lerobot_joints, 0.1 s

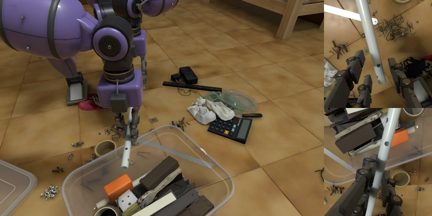R joints 94 28 -72 74 -129 75 -92, 599 76 234, 1 0 -100, -30 -95 0, 15. L joints 36 48 -37 124 24 -86 41, 362 152 238, 0 -1 -100, -30 -95 1, 40. Torso joints 53. Camera 992 39 628, -73 24 -64, 33 94 -2
{"right_j1.pos": 93.8, "right_j2.pos": 27.5, "right_j3.pos": -71.8, "right_j4.pos": 74.5, "right_j5.pos": -128.5, "right_j6.pos": 75.1, "right_j7.pos": -91.7, "right_grip.pos": 12, "left_j1.pos": 36.3, "left_j2.pos": 47.8, "left_j3.pos": -37.0, "left_j4.pos": 123.8, "left_j5.pos": 24.1, "left_j6.pos": -85.8, "left_j7.pos": 40.8, "left_grip.pos": 31, "t1.pos": 52.9}

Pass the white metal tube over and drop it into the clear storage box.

{"right_j1.pos": 93.8, "right_j2.pos": 27.6, "right_j3.pos": -71.7, "right_j4.pos": 74.4, "right_j5.pos": -128.4, "right_j6.pos": 75.1, "right_j7.pos": -91.7, "right_grip.pos": 0, "left_j1.pos": 36.4, "left_j2.pos": 48.6, "left_j3.pos": -36.1, "left_j4.pos": 126.8, "left_j5.pos": 25.1, "left_j6.pos": -88.4, "left_j7.pos": 41.5, "left_grip.pos": 31, "t1.pos": 53.0}
